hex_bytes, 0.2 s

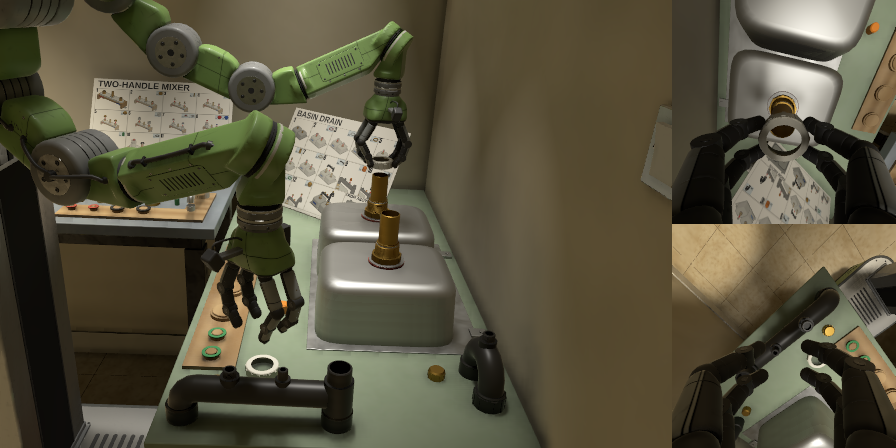R -85 451 712, 0 100 0, -77 0 64, 38, tips 18 -27 146, 18 27 146, -18 27 147, -18 -27 146. L 121 372 1285, -1 100 1, -98 -1 -20, 41, tips 18 28 146, 18 -28 146, -18 -29 146, -18 29 146. Base. Camera 637, 2 38 92, 100 -5 0

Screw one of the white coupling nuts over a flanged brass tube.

800800800800800800B248008008008008008008008008008008008008117F185680581177ECB9800800800800800800800800800800800800800800800
